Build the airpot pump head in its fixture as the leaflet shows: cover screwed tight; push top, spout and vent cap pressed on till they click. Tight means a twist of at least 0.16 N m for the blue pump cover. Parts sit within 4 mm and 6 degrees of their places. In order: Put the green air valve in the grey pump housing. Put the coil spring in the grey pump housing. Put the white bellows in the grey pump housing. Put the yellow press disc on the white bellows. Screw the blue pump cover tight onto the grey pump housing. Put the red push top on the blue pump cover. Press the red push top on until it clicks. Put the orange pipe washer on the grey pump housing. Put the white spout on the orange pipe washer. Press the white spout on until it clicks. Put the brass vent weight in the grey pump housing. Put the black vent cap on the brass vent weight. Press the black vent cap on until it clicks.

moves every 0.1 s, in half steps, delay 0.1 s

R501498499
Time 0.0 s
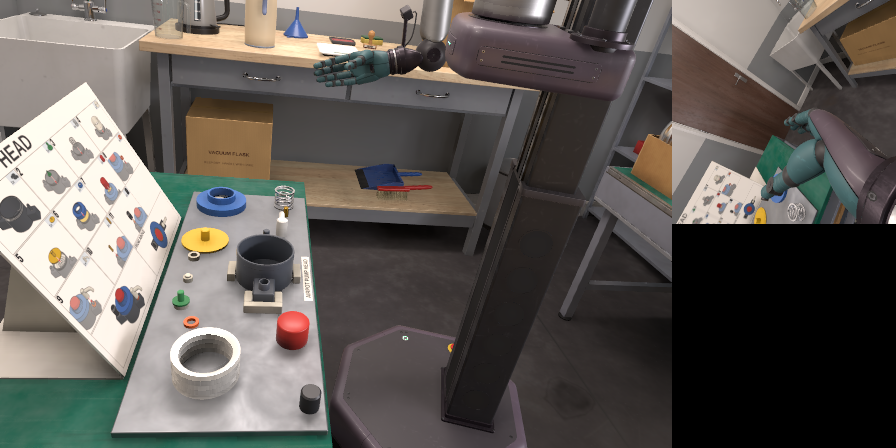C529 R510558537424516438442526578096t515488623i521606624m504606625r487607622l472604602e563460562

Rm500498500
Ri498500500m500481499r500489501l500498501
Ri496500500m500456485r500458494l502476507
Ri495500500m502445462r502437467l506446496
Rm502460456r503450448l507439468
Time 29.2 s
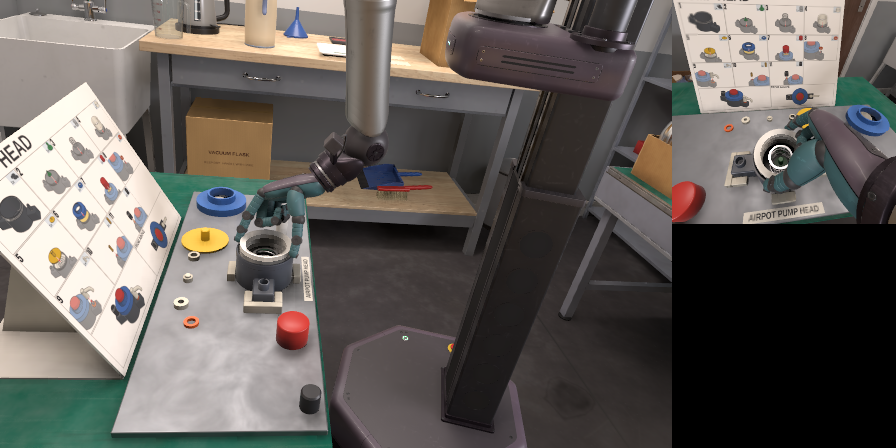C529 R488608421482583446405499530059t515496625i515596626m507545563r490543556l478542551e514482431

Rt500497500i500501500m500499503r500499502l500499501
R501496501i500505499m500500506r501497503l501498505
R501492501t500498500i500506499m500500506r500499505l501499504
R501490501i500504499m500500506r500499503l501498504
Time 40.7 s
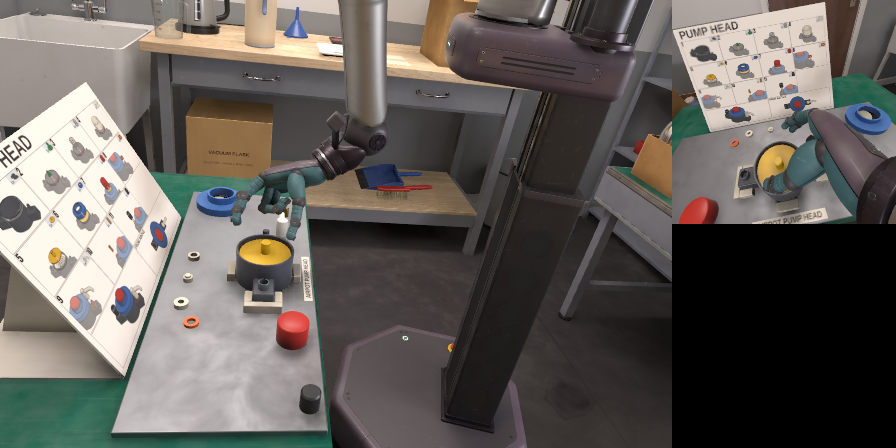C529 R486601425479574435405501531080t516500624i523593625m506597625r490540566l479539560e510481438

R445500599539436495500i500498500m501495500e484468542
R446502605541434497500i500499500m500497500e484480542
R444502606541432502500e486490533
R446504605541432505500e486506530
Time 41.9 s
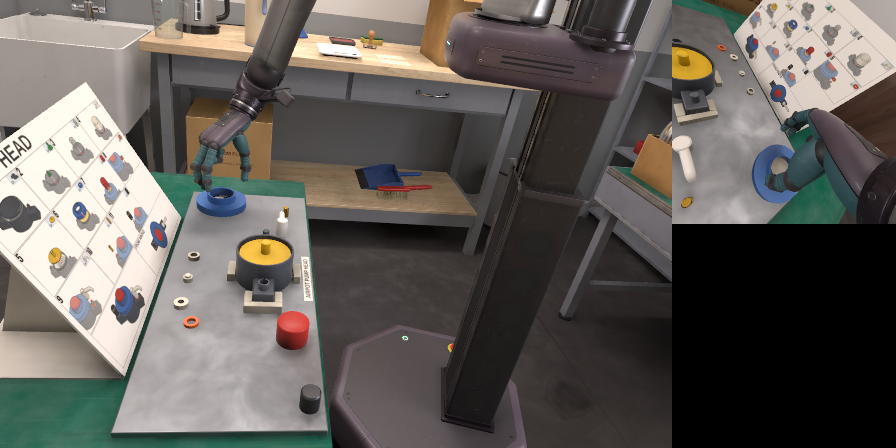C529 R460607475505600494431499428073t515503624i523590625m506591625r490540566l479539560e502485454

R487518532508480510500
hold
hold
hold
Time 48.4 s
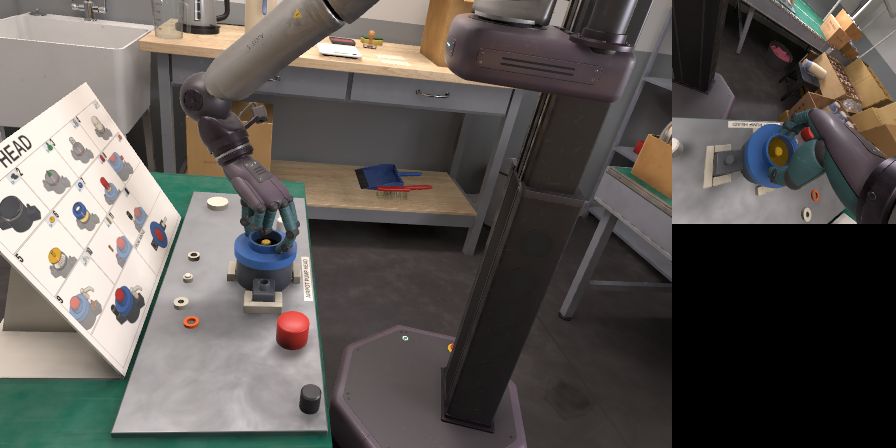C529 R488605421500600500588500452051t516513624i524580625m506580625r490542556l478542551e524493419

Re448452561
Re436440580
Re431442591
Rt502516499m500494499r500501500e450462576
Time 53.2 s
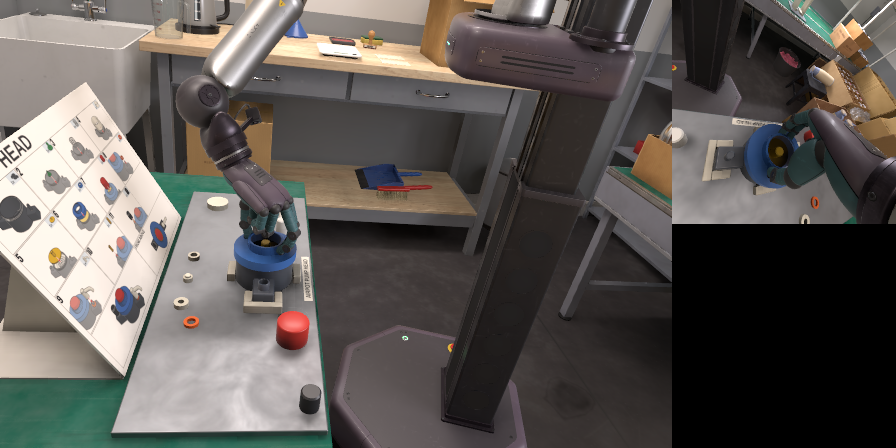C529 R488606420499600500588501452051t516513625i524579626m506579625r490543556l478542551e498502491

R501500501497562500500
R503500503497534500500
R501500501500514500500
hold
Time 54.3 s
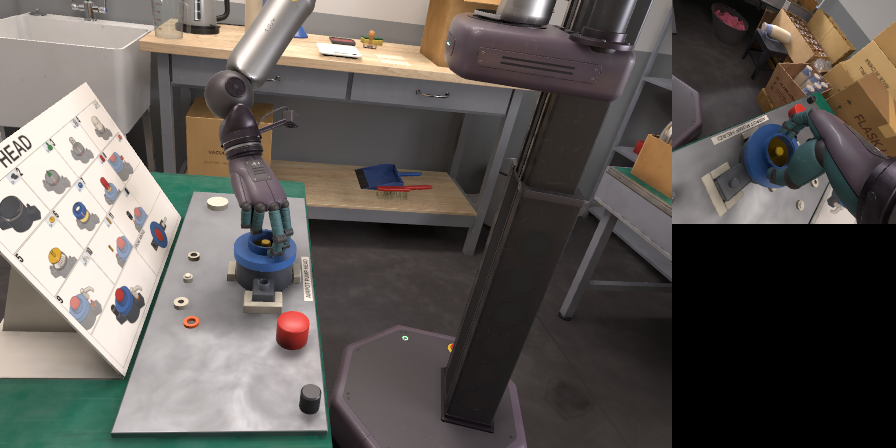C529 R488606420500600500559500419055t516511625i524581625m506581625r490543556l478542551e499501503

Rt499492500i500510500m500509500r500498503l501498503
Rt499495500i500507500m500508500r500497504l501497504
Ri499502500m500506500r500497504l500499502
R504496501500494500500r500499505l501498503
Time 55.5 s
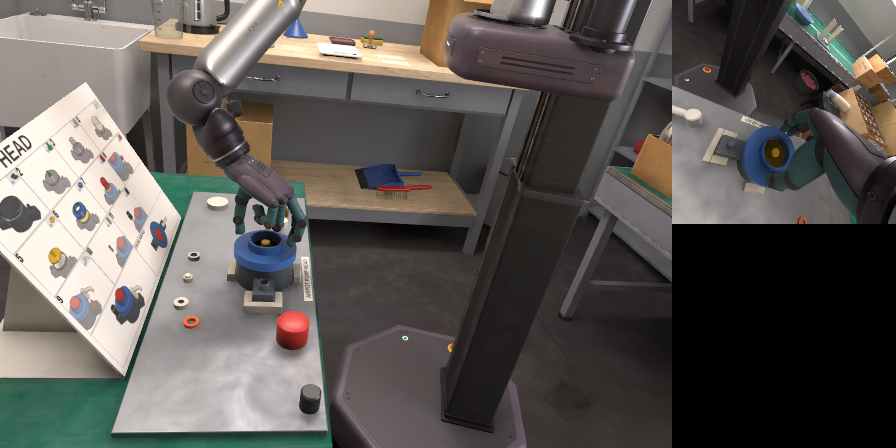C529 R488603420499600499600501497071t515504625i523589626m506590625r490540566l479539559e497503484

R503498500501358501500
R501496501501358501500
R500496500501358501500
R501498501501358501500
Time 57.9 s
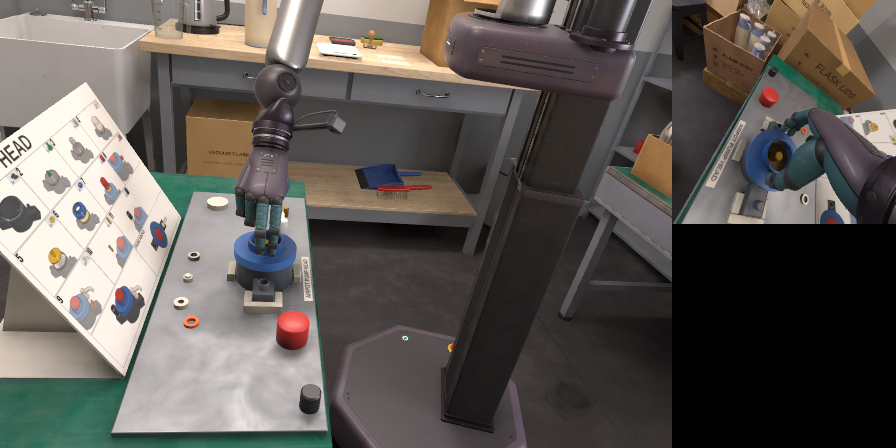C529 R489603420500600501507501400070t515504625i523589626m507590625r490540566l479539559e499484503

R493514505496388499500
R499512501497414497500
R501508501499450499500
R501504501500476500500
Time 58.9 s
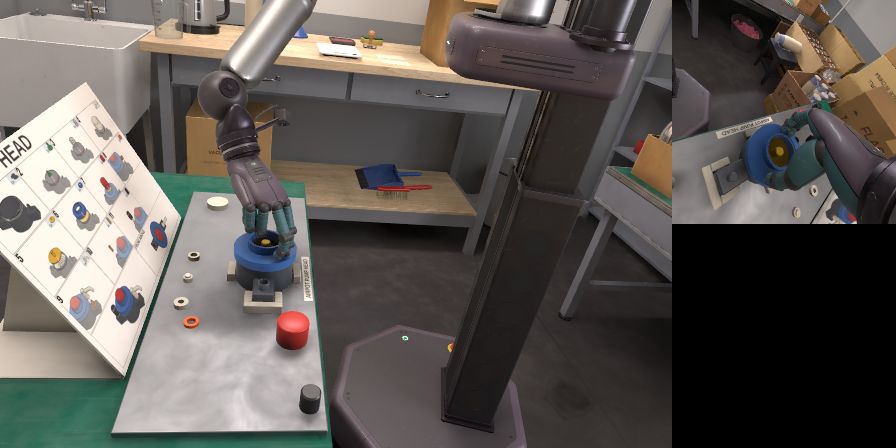C529 R488606421499600500568500427070t515504625i523589626m507590625r490540566l479539559e500503502

hold
Rt500504500i500496500m500495500
Rt500504500i500496500m500495500
Rt500504500i500496500m500495500
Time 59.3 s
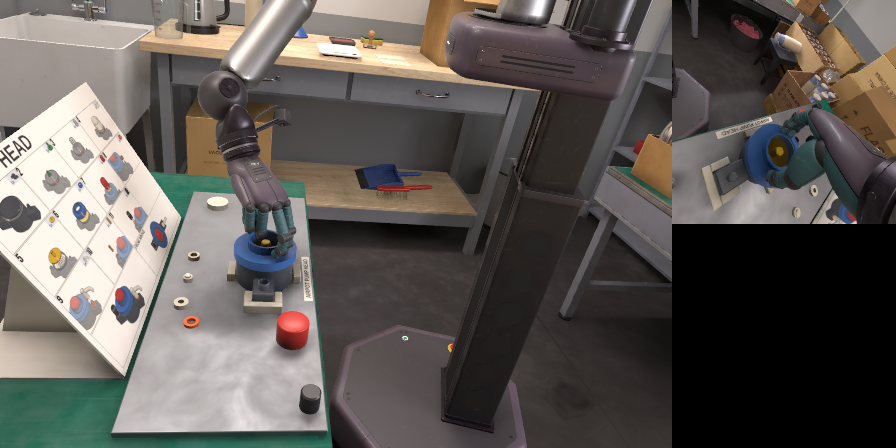C529 R488606420499600500568500427061t515508625i523585626m506584625r490540566l479539559e500503502

Rt500504500i500496500m500495500
Rt500504500i500495500m500495500
Rt500499500i500495500m499500500
Rt500502500i500499500m500499500
R501500501t500508499i500498499m500496499r500500499l500501499
Rt501514498i500495499m500493498r500500497l501500497
Rt501515498i500493499m500493498l501501497
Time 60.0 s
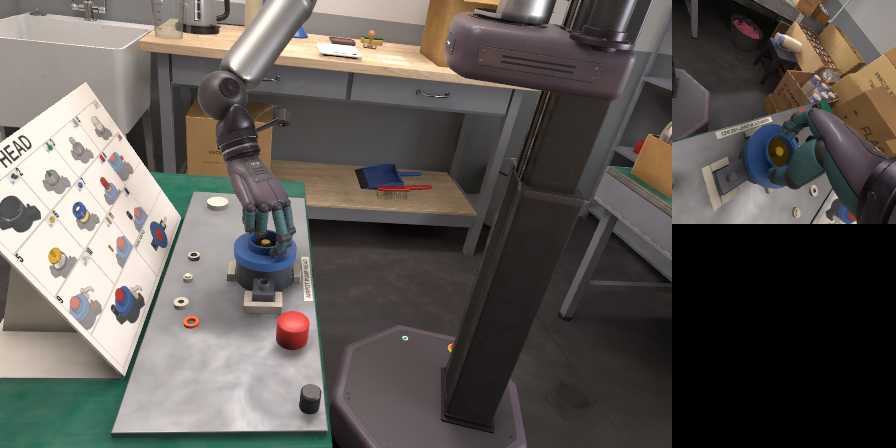C529 R488606420499600500568500427053t515512624i523580625m506580625r490540565l478539559e500503502

R503498500500506500500t501515498i499492499m500491498r500500497
R503498500500522500500r500500497l501501498
R501500501500546500500l500500498
R503500503500576500500m500492499r500500497l500500498
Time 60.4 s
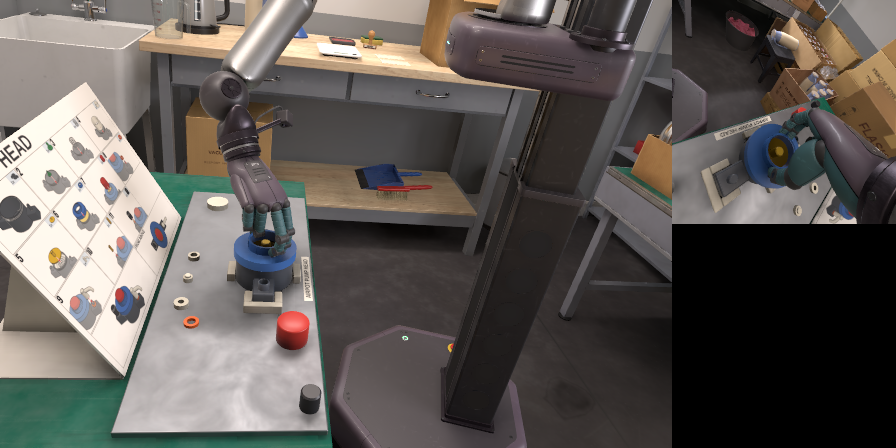C529 R488606420500600500563500423051t515513624i523580625m506579625r490540562l479540555e500503503

R503500503500600500500
R504500501500614500500r500501497l500501498
R506500500499620499500
R506500500499622499500
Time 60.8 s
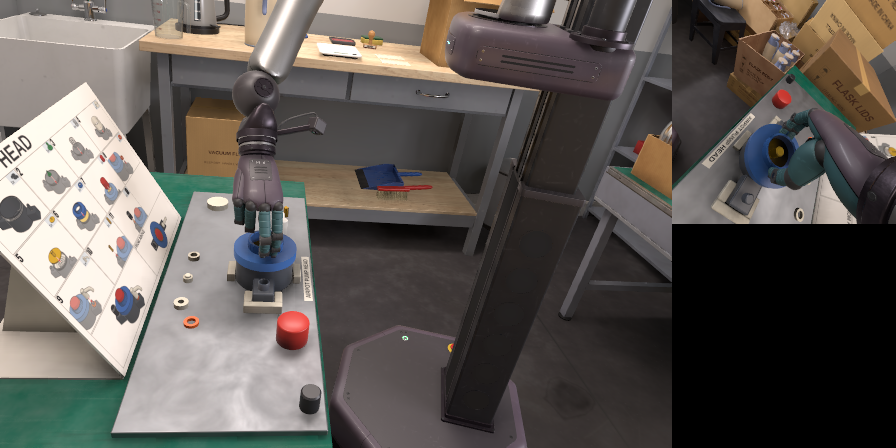C529 R488606420500600501514501401051t515513624i523579625m506579625r490540558l478541553e500496508

R506500500497622500500i500493500r500501498l500501498
R503500500500622500500e492408328
R501500501501622501500
R500500503501622501500t506516499i499495500r499502499
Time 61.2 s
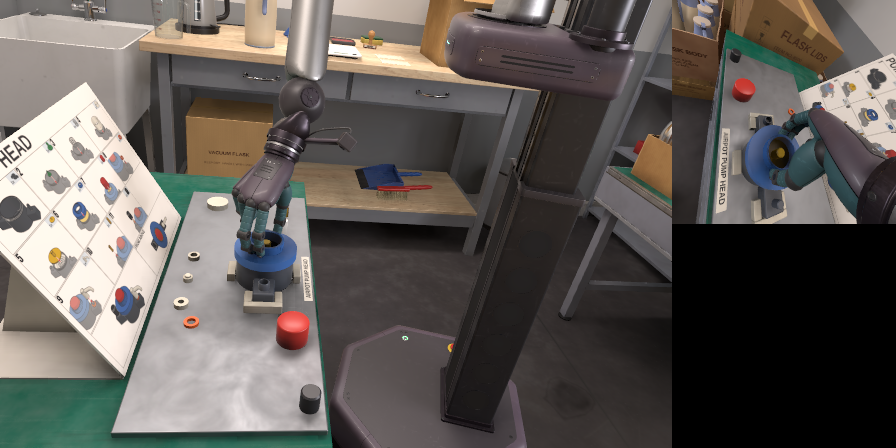C529 R488606420501600499448500415051t512512624i524578625m506578625r490541556l478542551e498478490

R500500503503622503500e512488371
R501500501504622501500
R504500501503622500500
R504500501503622500500
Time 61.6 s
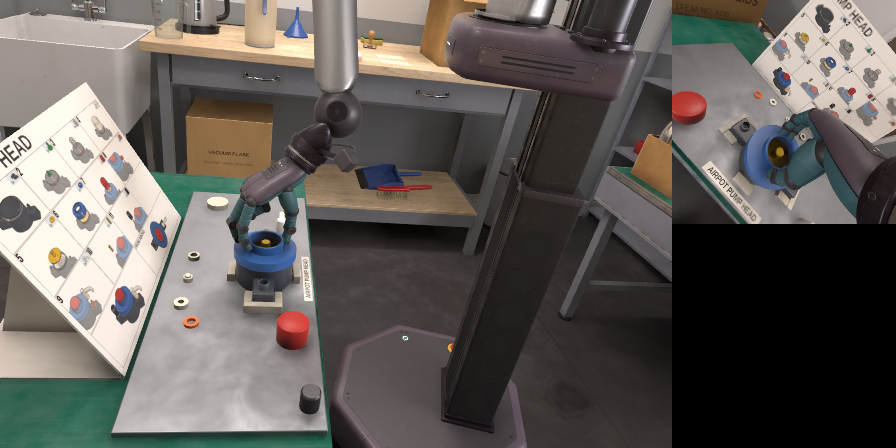C529 R487606420500600499406500467051t516512624i523579626m506578625r490543556l478542551e500474468

R506500500501622499500e509532443
R504500498501622499500
R506502497501622499500t501517498
R506500497501622499500
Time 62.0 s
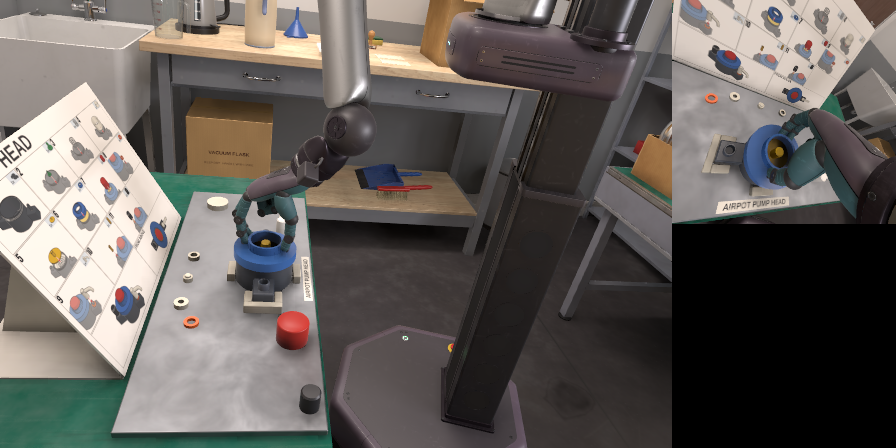C529 R487606421500600499406500534051t516512624i523579626m506578625r490543556l478542551e501478458

R506500497501622499500
R506500497500622497500
R504500498499622499500
R503502497499622499500
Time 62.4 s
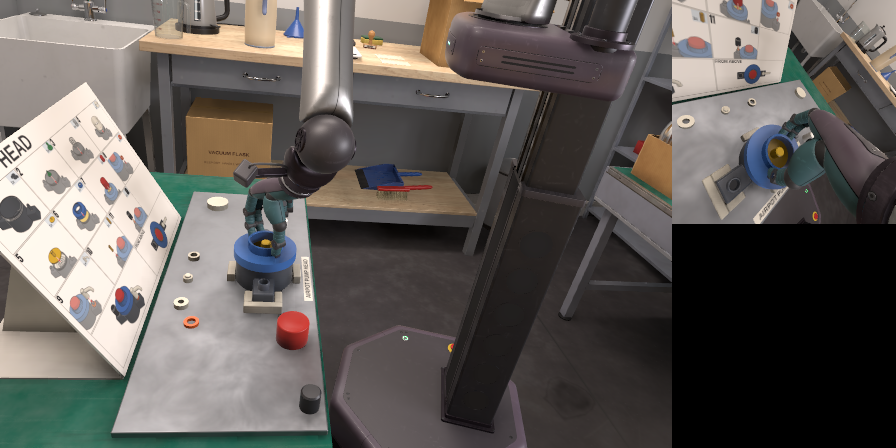C529 R487606421500600500449500586051t515512624i523579626m506578625r490543556l478542551e501486454

R503502497499622499500
R503502497499622499500
R503502497499624499500
R501502499499624499500
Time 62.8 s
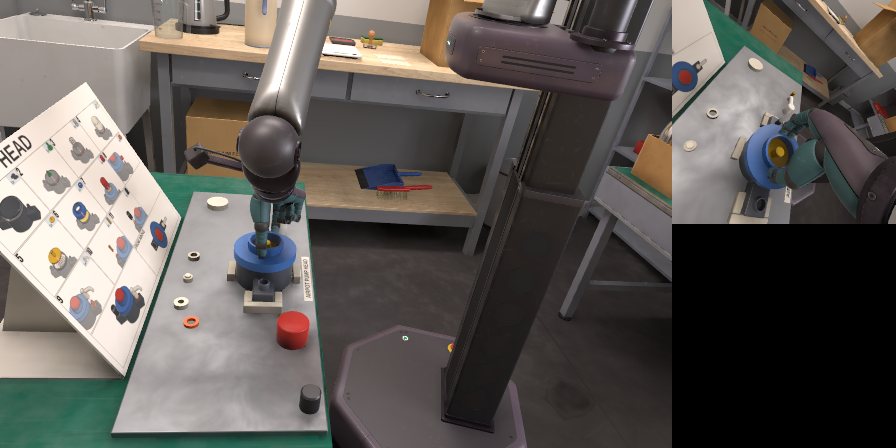C529 R488607421500600500516500599051t515512624i523579626m506579625r490543556l478542551e501495456

R501502499499622499500
R501502499497622500500
R500502500497622500500
R500502500497622500500
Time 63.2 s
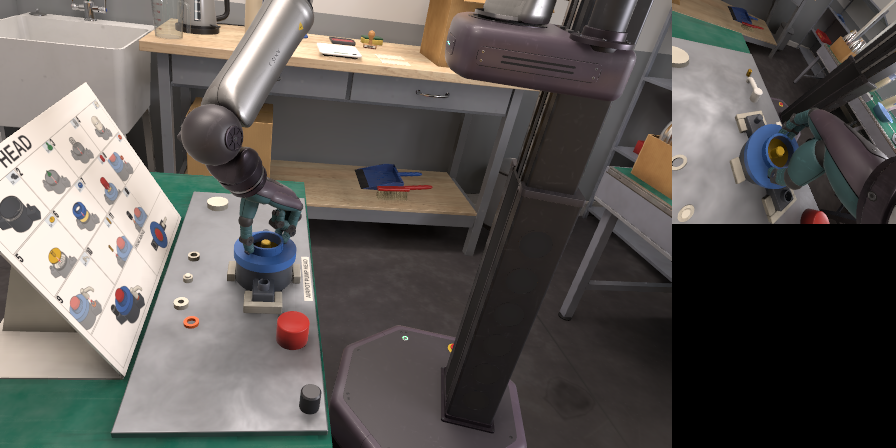C529 R488607421500600500575500566051t515513624i523579626m506579625r490543556l478542551e500502462

R500502500497622500500
R500502500497622500500
R500502500499620501500
R501502501499612501500
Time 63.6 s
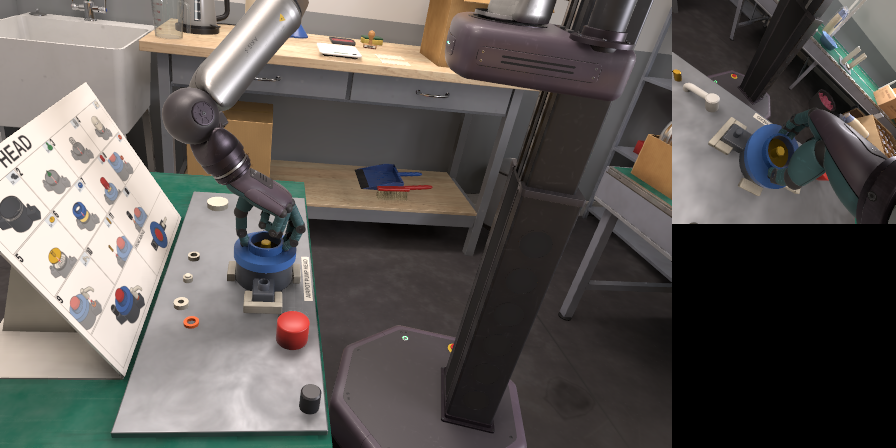C529 R488607421500600500600500504051t515513624i523579626m506579625r490543556l478542551e498505475

R500502500499600501500
R500502500497588500500
R501502499497576500500t507515499i499493499
R500502500499568501500
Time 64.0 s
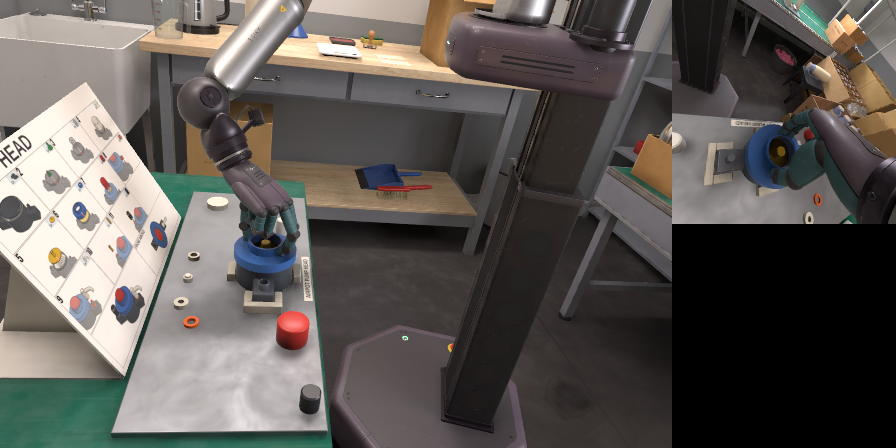C529 R488607421500600500587500451051t511513624i524579626m507579625r490543556l478542551e498505491

R500502500499560501500t509515499m499491498
R501502501499554501500t512516499
R497502500497546503500
R499502499500532503500
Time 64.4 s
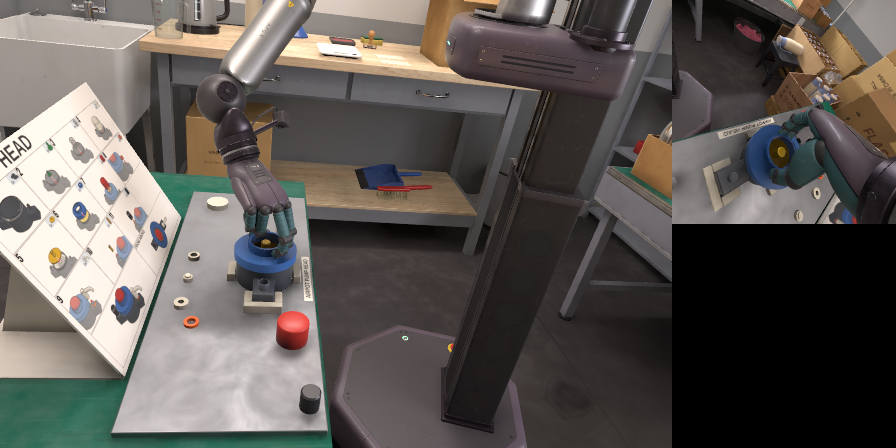C529 R488607421501600500567500426051t512513624i524578625m507579625r490543556l478542551e499503501

hold
hold
R501502501499504501500t511516498i498493499
hold
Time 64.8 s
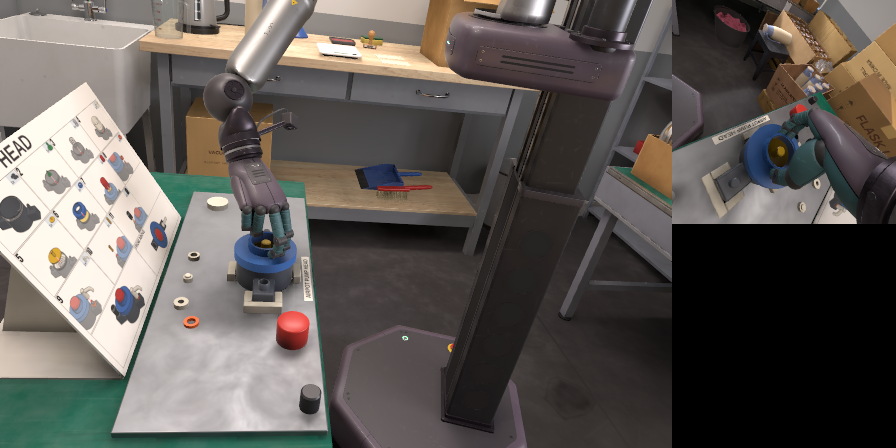C529 R488607420500600500560500420051t512513624i524579625m507579625r490543556l478542551e500502503

Rt510514498i498494499m499493498
Rt505506500i499497500m499497500
Rt500499500i500501500m500501500
Rt500498500i500503500m500503500
Rt500496500i500505500m500505500
Rt502491500i500511500m500510500r500499502l500499501
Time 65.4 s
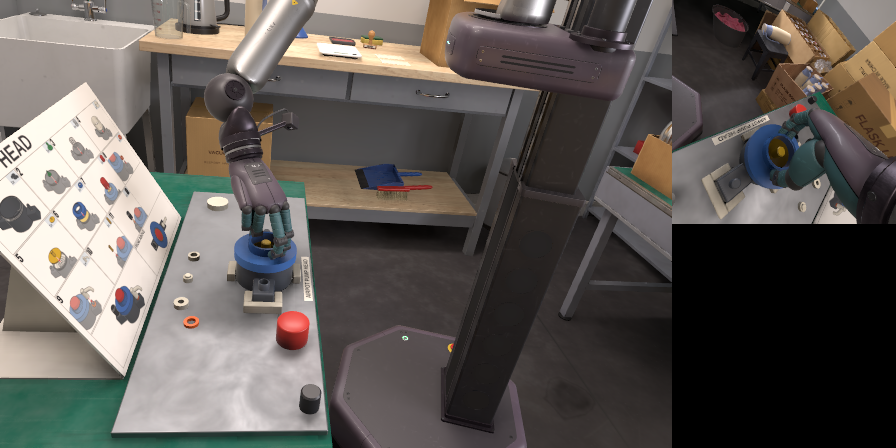C529 R488607420501600500559500419055t511511624i524580625m507581625r490543556l478542551e500502504

Rt504491500i500512500m500511500r500498506l501498505
Rt504492500i500510499m500510500r500499504l500499504
R500500500t502499500i499505499r501497504l500499503
R501492501t501502500i500499500m499505501r501498504l501498503
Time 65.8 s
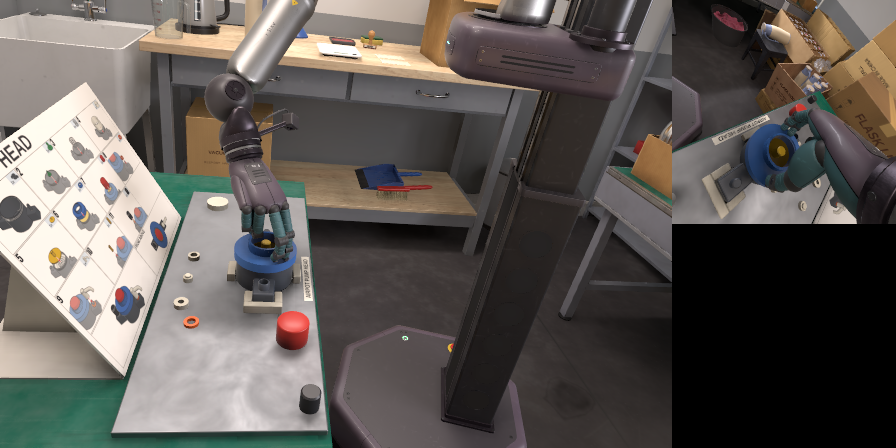C529 R488607421501600500559500419075t515501624i524593625m507590624r490541560l478540555e500502504

R501480501t500503500i500497501
R501472501i500496501m499501501r500500502l501499503
R501470501m500497500r499500502
R501478501i500499500m500496500r499501501
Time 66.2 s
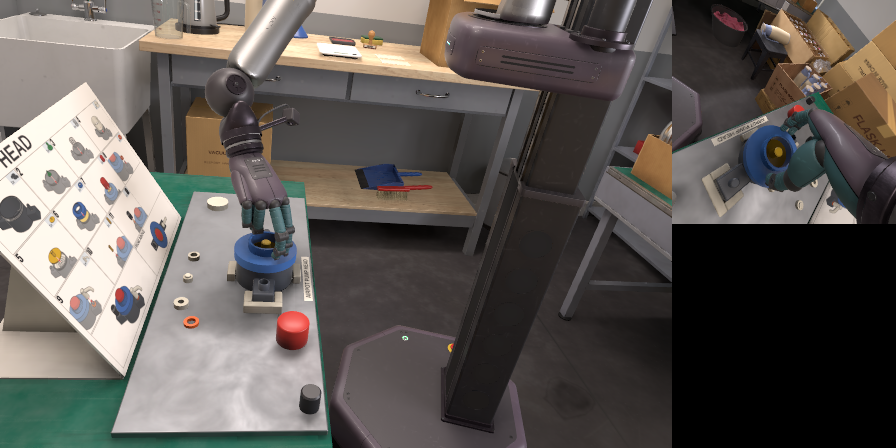C529 R488604421500600500559500419073t515504624i524590626m506594626r491539564l479538558e500501504

Rr500501501l500501501
Rm500498500r500501501
hold
hold
hold
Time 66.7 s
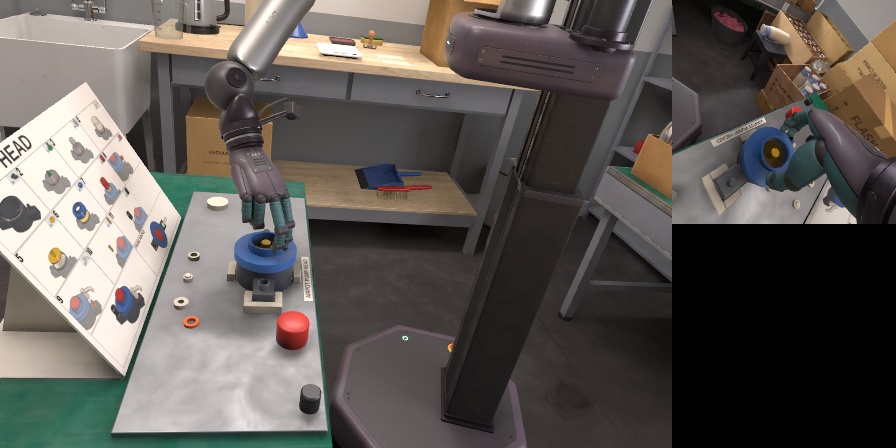C529 R488602421500600500559500419070t515504624i524589626m506590625r490540566l479539559e500499505

Rt500498500i498503500m500492498
Rt500492500i496509500m499470486
Rt500487500i493514499m499460468
Rt500486499i493512498m501466457
Rm501484465
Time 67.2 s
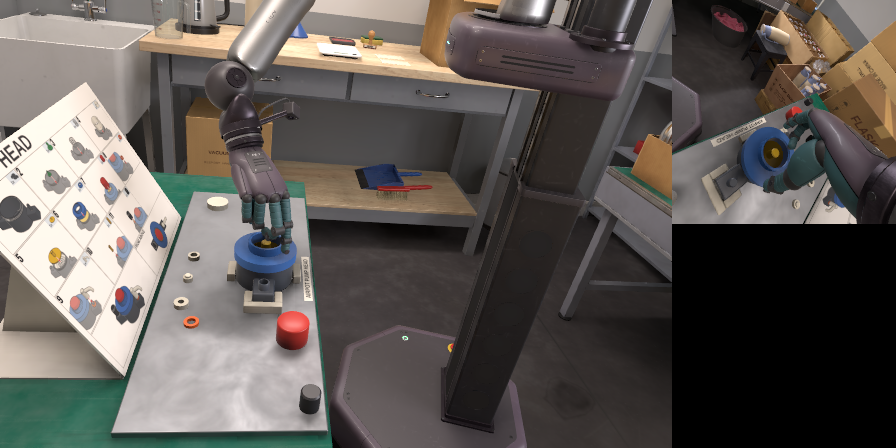C529 R488602421500600500559500419069t515493624i518602625m505553602r490540566l479539559e500499505

Ri498502499m501496486
Rm500499494
Rm500500497
hold
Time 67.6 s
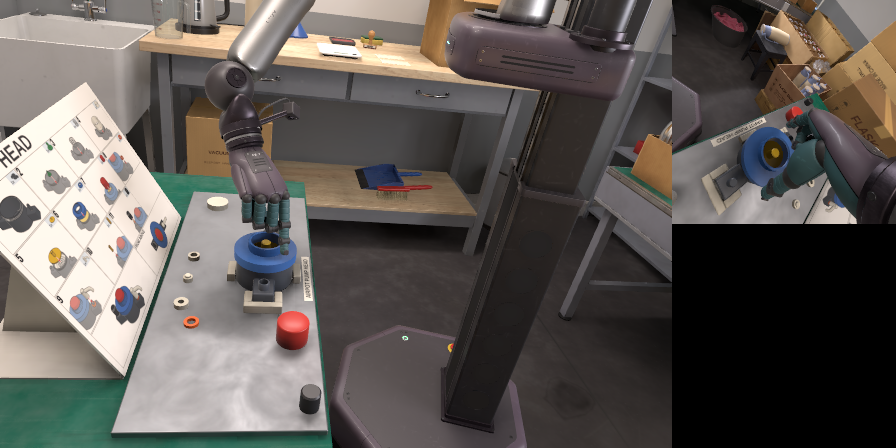C529 R488602421500600500559500419071t515488623i515604624m506544577r490540566l479539559e500499505

hold
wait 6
R505490494503480497500t500504501i500498501
R509486487507460493500t500517501i500488501
R513484477512438490500t500516501i500488501
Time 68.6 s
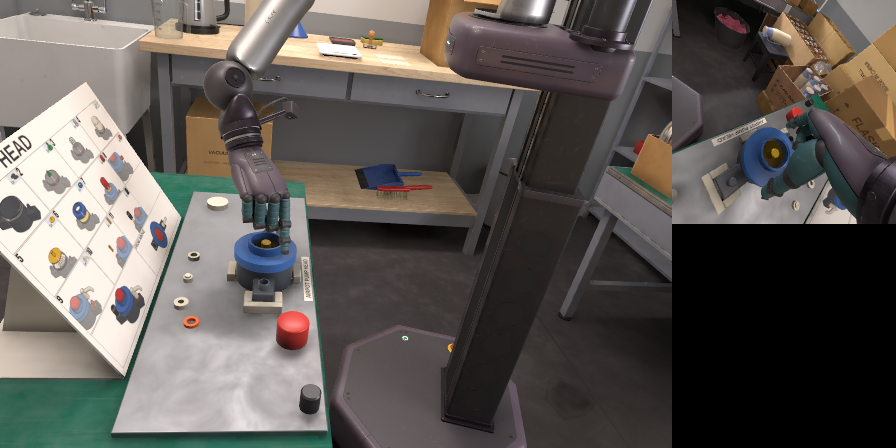C529 R488602420501600501563500422067t515490624i515602625m506544575r490540566l479539559e500499504

R514490472516426488500t500512500i500489500
R516494471519420488500t500501500i500500499
R517498469522418488500t500509500i500491500m500500498r500500499l500500499
R520500469524416492500t500504500i500496500m500500499r500499500l501500500
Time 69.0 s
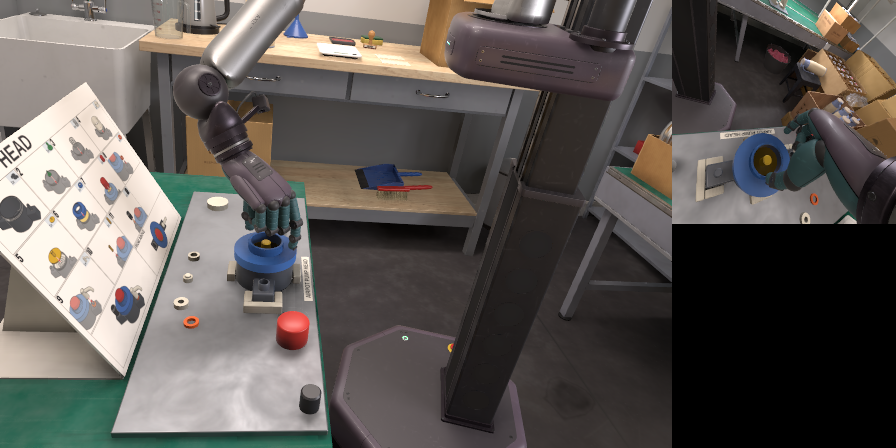C529 R490601416505599511588501453048t515504624i515590625m506544575r490540566l479539559e497501488

R520502469524416495500t500509500i500492500r500500499
R521502471524416497500t501519498i501482498m500500497r500500497l500501498
R521502471525418499500t500499500i500501500m500500501r500500501l500500501
R523504469524418503500t500493500r500500501l500500501
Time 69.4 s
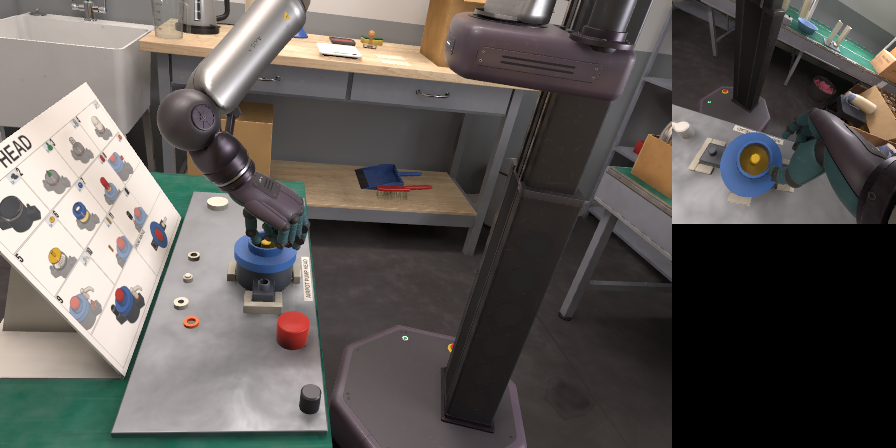C529 R493601412500597525600501499024t515520624i516574625m506544572r490540564l479540558e500504463

R523504469524416506500r500500502
R524506471523416510500i500503500
R524506473522416512500
R524506473520416513500
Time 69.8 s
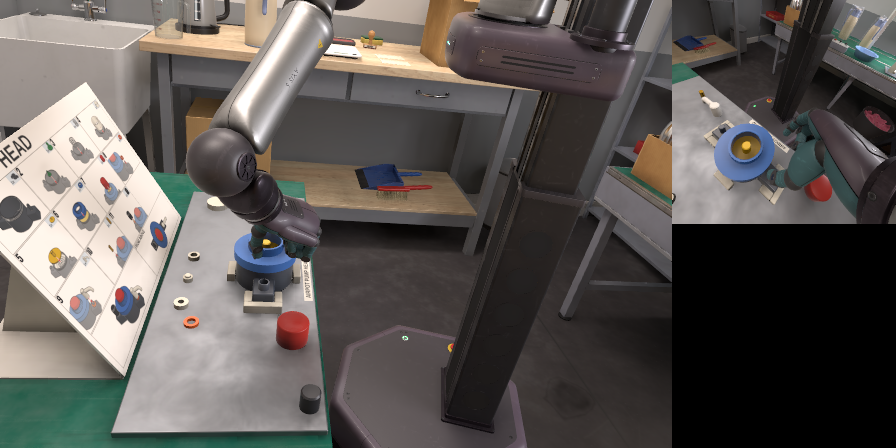C529 R496602407482593534589501545040t515509624i515585625m506544574r490540566l479539560e507506443

R524506476519416515500
R524506476516416518500e549480423
R524508476514418521500
R523508478512418522500
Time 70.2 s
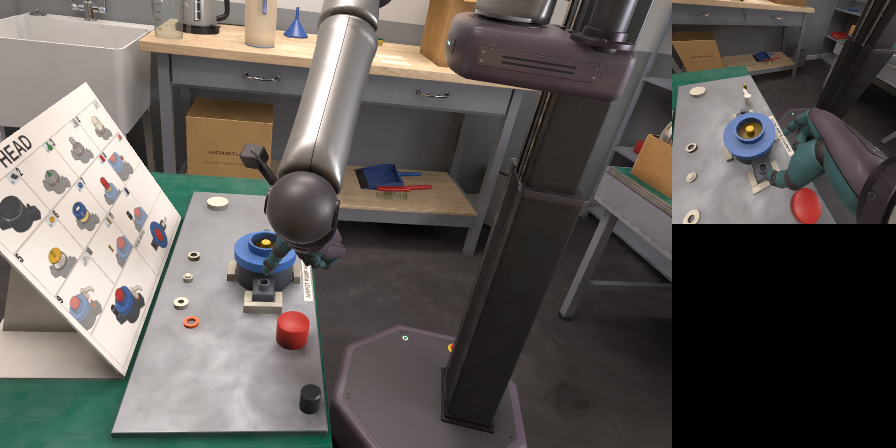C529 R498603402459587529558500581040t515509624i515585625m506544574r490540566l479539560e515504430

R524510479510418522500
R523510480507416522500
R523510480504416522500
R520510481500416524500
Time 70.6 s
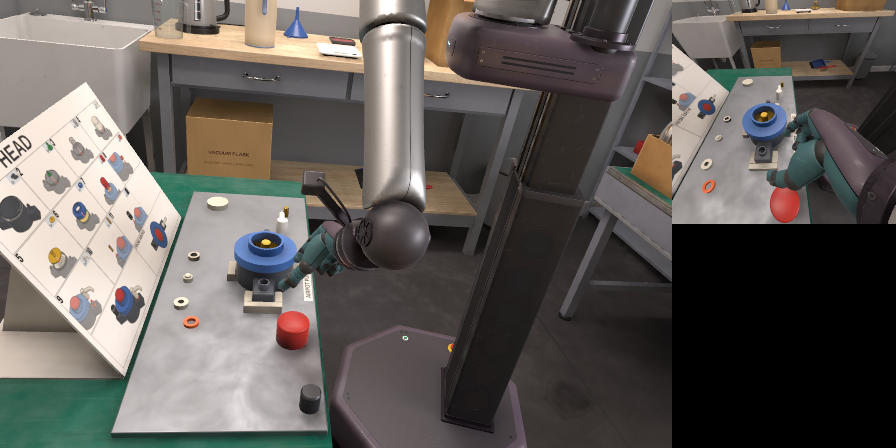C529 R501605398439579509515500599040t515509624i515585625m506544574r490540566l479539560e522499421

R519510482500416524500
R518512484495416523500
R518512484493418523500
R516514482490418520500
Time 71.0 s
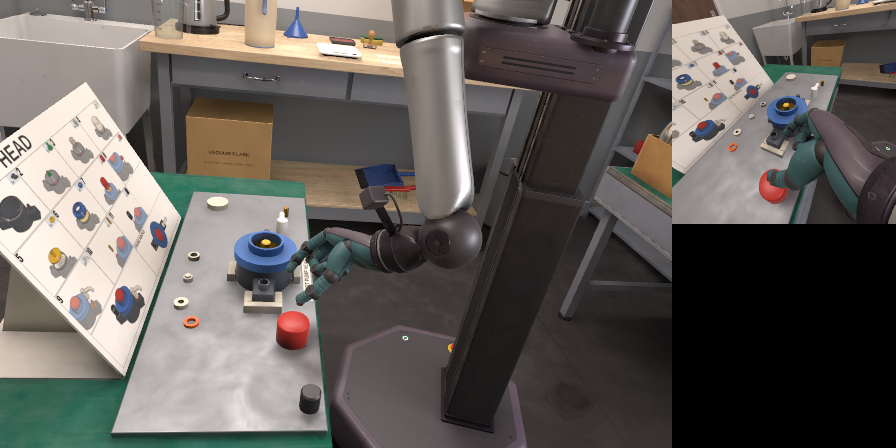C529 R503606393432570477468500595040t515509624i515585625m506544574r490540566l479539560e529495415

R513514482488418519500
R510516483488426516500
R508516485488438513500
R507512490492458509500
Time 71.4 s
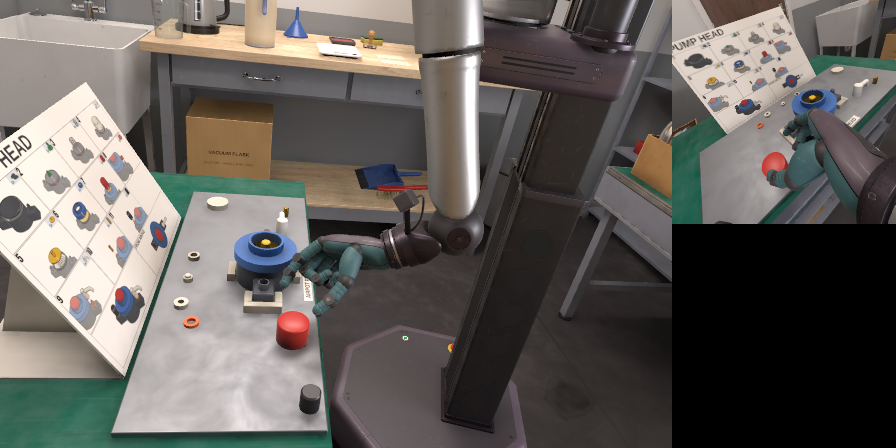C529 R505609389443561444430500572040t515509624i515585625m506544574r490540566l479539560e535495410

hold
hold
hold
R501498501
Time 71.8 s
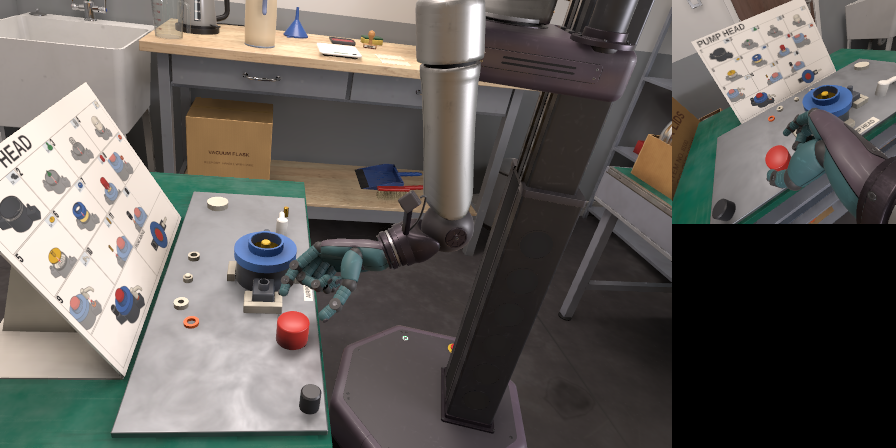C529 R506610388450557435421500561040t515509624i515585625m506544574r490540566l479539560e537498409

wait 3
R500498500
hold
hold
R493512493
R488526486
R484536482
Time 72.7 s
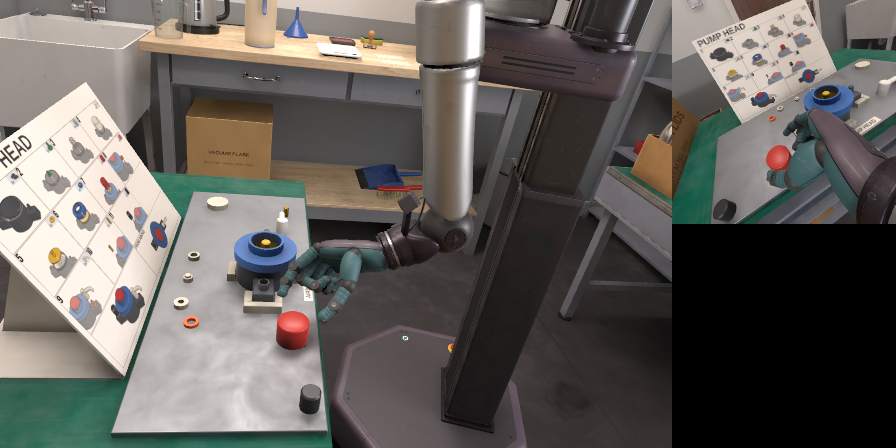C529 R506611387450557435421500561040t515509624i515585625m506544574r490540566l479539560e537498409

R486536482
R491524489
hold
hold
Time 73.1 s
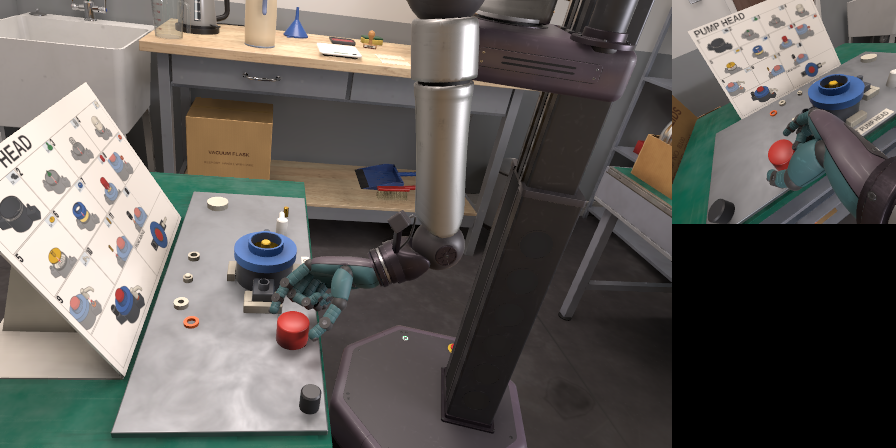C529 R503616384450557435421500561040t515509624i515585625m506544574r490540566l479539560e538503410

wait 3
Rt500506500i500495500
hold
Ri500495500
Rt500504500i500495500
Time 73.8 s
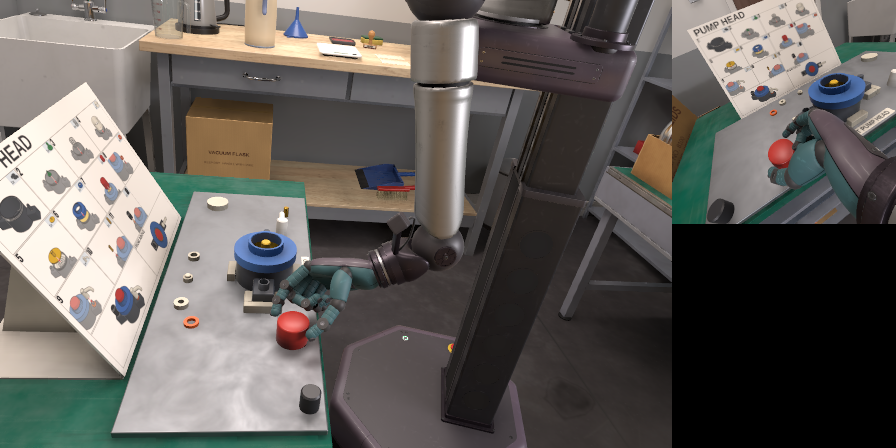C529 R503616384450557435421500561033t515514624i515581626m506544574r490540566l479539560e538504410

Rt500503500i500495500
Rt500503500i500495500
Rt500504500i500495500
Rt500504500i500495500
Rt500501500i500498500
Rt500507499i500493499m500500499r500500499l500500499
